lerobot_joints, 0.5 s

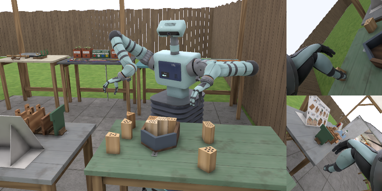R joints 131 51 -127 125 97 -98 173, 480 -215 1018, 18 -18 -97, 69 -68 26, 51, tips 13 7 105, 18 71 106, 3 71 105. L joints 4 97 10 116 85 -56 53, 491 416 1072, 26 0 -97, -97 1 -26, 68, tips 13 1 105, 18 -79 106, 3 -79 105. Torso joints 246. Base. Camera 1562 958 1491, -74 -61 -30, -63 78 -2
{"right_j1.pos": 130.9, "right_j2.pos": 51.5, "right_j3.pos": -127.2, "right_j4.pos": 125.1, "right_j5.pos": 97.4, "right_j6.pos": -98.3, "right_j7.pos": 172.6, "right_grip.pos": 63, "right_thumb_x.pos": 13.0, "right_thumb_y.pos": 7.5, "right_thumb_z.pos": 104.8, "right_index_x.pos": 17.9, "right_index_y.pos": 70.7, "right_index_z.pos": 105.6, "right_middle_x.pos": 3.2, "right_middle_y.pos": 71.0, "right_middle_z.pos": 105.3, "left_j1.pos": 4.2, "left_j2.pos": 97.2, "left_j3.pos": 9.6, "left_j4.pos": 116.0, "left_j5.pos": 84.8, "left_j6.pos": -56.3, "left_j7.pos": 53.1, "left_grip.pos": 84, "left_thumb_x.pos": 12.6, "left_thumb_y.pos": 0.9, "left_thumb_z.pos": 104.6, "left_index_x.pos": 17.5, "left_index_y.pos": -79.4, "left_index_z.pos": 105.6, "left_middle_x.pos": 3.3, "left_middle_y.pos": -79.1, "left_middle_z.pos": 105.3, "t1.pos": 245.9, "forward.pos": 0.0, "left.pos": 0.0, "turn_left.pos": 0.0}

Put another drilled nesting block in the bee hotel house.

{"right_j1.pos": 130.9, "right_j2.pos": 51.5, "right_j3.pos": -127.3, "right_j4.pos": 125.2, "right_j5.pos": 97.4, "right_j6.pos": -98.3, "right_j7.pos": 172.7, "right_grip.pos": 64, "right_thumb_x.pos": 13.2, "right_thumb_y.pos": 7.3, "right_thumb_z.pos": 104.8, "right_index_x.pos": 17.9, "right_index_y.pos": 70.9, "right_index_z.pos": 105.6, "right_middle_x.pos": 3.2, "right_middle_y.pos": 71.7, "right_middle_z.pos": 105.4, "left_j1.pos": 4.0, "left_j2.pos": 97.1, "left_j3.pos": 9.9, "left_j4.pos": 116.1, "left_j5.pos": 84.8, "left_j6.pos": -56.4, "left_j7.pos": 53.1, "left_grip.pos": 84, "left_thumb_x.pos": 12.6, "left_thumb_y.pos": 0.9, "left_thumb_z.pos": 104.6, "left_index_x.pos": 17.5, "left_index_y.pos": -79.5, "left_index_z.pos": 105.5, "left_middle_x.pos": 3.3, "left_middle_y.pos": -79.3, "left_middle_z.pos": 105.3, "t1.pos": 246.0, "forward.pos": 10.3, "left.pos": 27.2, "turn_left.pos": -8.3}
